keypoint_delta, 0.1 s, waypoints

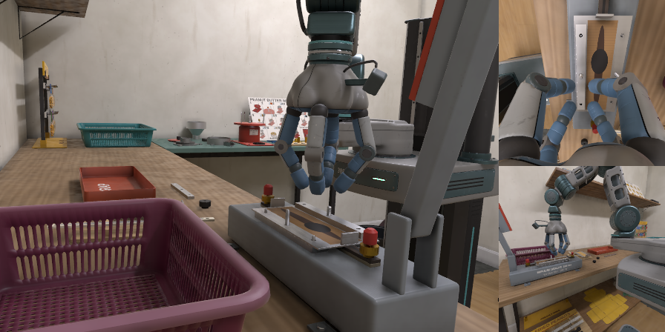R 106 104 581, 0 100 1, -93 0 36, 34, tips 0 -27 157, 27 0 157, 0 26 158, -26 0 158. Camera 230, 1 15 99, 100 -3 0

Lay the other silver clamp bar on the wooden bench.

R510506484505499496496500499t500500500i500500500m500500500r500500500
